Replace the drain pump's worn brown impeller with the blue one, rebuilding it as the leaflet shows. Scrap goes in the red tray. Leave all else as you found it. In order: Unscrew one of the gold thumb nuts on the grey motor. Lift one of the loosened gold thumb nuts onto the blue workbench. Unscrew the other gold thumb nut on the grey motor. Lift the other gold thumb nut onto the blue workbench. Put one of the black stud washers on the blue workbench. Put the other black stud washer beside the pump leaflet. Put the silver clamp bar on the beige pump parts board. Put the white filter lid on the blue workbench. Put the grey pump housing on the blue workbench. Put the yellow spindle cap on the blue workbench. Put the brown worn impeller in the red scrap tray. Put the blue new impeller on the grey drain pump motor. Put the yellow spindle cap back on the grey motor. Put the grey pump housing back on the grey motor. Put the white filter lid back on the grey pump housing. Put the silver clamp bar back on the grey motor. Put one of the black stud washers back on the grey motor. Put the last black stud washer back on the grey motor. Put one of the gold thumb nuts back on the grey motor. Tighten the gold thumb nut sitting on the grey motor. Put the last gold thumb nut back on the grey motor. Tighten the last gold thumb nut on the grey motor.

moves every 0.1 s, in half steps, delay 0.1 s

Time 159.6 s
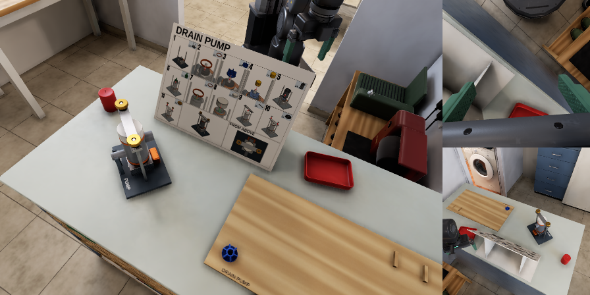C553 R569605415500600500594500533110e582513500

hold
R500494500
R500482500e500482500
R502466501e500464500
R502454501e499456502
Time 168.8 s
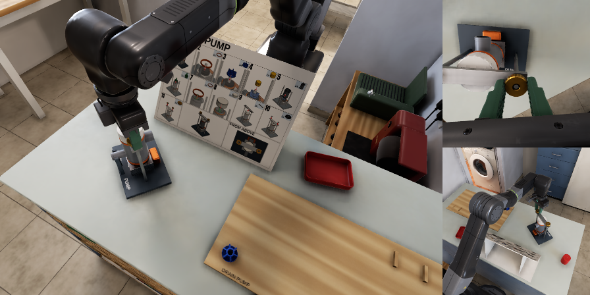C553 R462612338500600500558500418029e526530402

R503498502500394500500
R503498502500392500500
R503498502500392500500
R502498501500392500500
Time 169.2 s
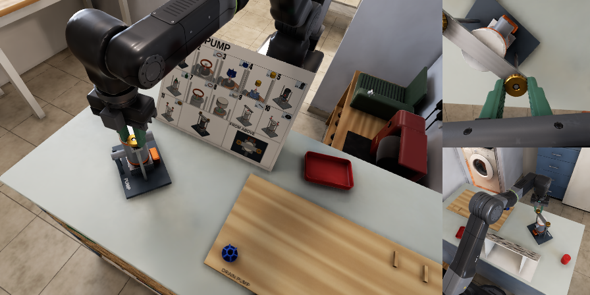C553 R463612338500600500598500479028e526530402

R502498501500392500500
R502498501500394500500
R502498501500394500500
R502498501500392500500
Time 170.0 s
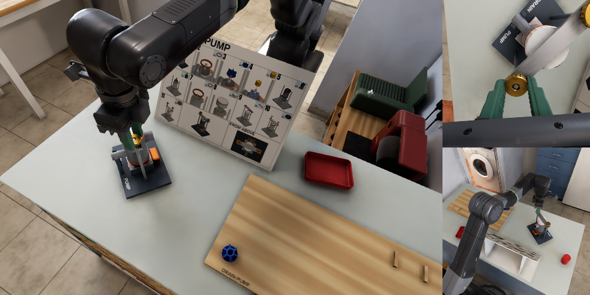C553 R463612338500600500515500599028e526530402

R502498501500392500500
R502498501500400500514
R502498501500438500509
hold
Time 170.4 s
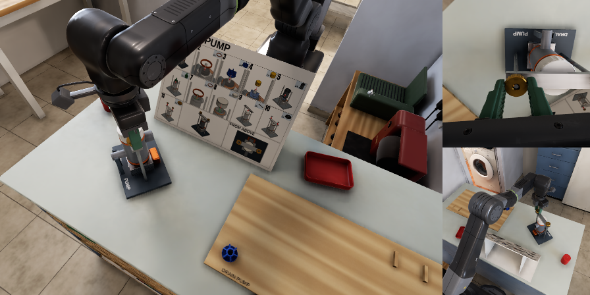C553 R463612338500600500435500576028e526530402

hold
R502498501500500500500
hold
hold
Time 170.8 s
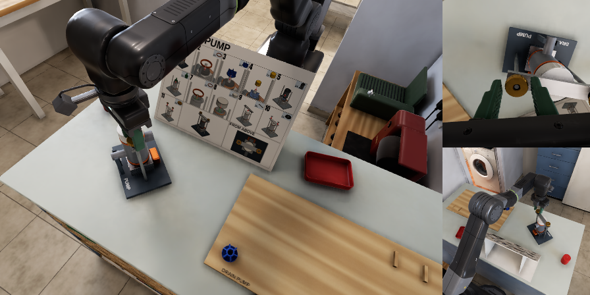C553 R463612338500600500433500574037e526530402

hold
hold
hold
R502500501
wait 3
R501498503500550500500
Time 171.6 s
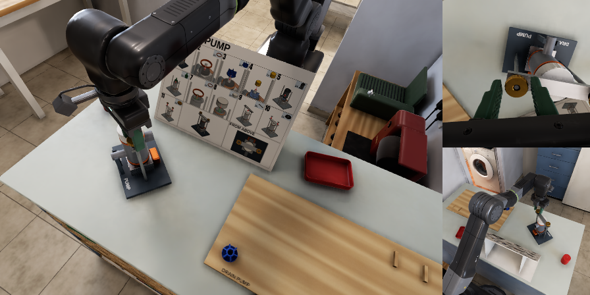C553 R463612338500600500433500574037e526530402

R501498503500600500500
R502498501500616500500
R502498501500618500500
R502498501500618500500
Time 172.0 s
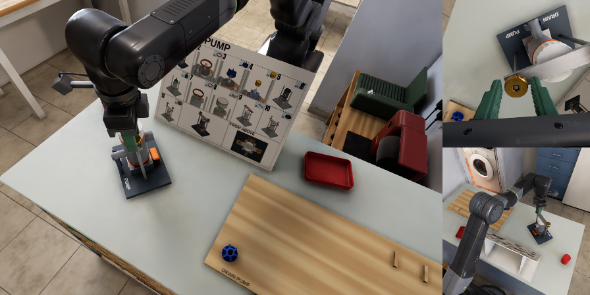C553 R462612338500600500508500600037e526530402

R502498501500618500500
R502498501500618500500
R502498501500618500500
R503498502500618500500
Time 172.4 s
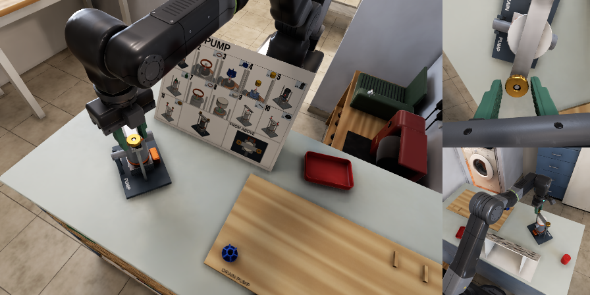C553 R462612338500600500583500556037e526530402

R503498502500618500500
R502498501500618500500
R502498501500618500500
R502500501500616500500
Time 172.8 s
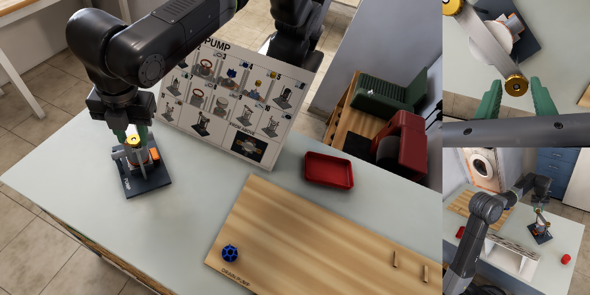C553 R462612338500600500595500470037e526530402

R502498501500616500500
R502498501500618500500
R502498504500618500500
R502498504500618500500
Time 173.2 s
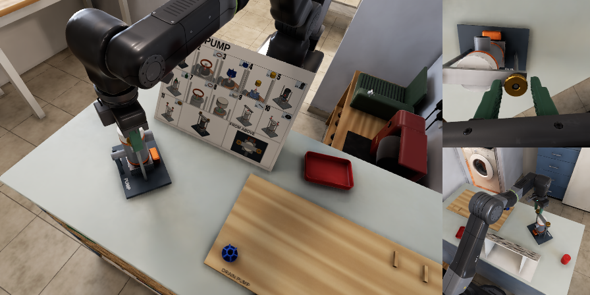C553 R462612338500600500537500407037e526530402

R502498501500618500500
R502498501500618500500
R502500501500618500500
R502498501500618500500
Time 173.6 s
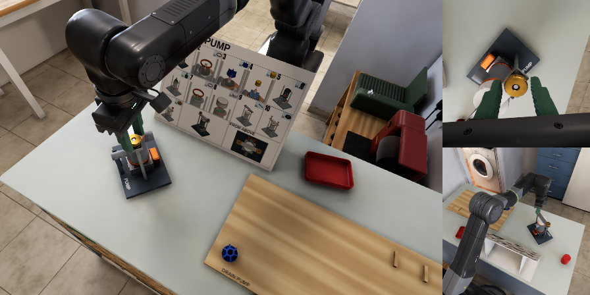C553 R462612338500600500460500408037e526530402

R502498501500618500500
R502498501499618502500
R502498501499618502500
R503498502500618500500
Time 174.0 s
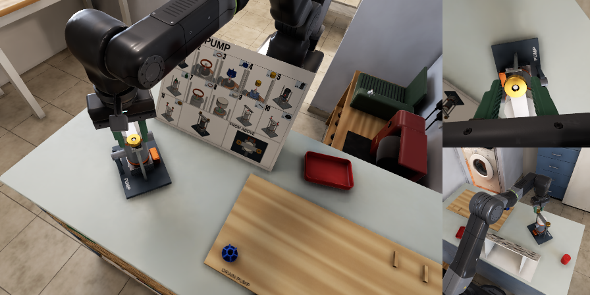C553 R462612338500600500403500474037e526531402

R503498502500610500485
R502498501500568500500
R502498501
hold
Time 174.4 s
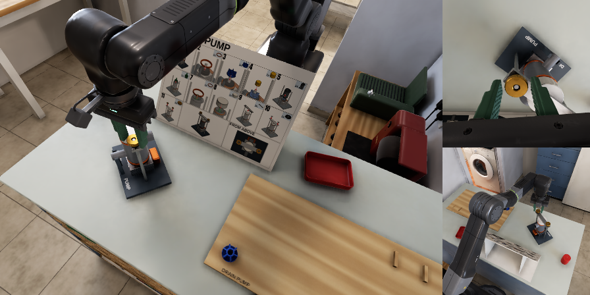C553 R462612338500600500407500536030e526530402

R502500501500500500500
hold
hold
R502500501500500500490
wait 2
R501500503500450500500
R501498503500400500500
R501498503500384500500
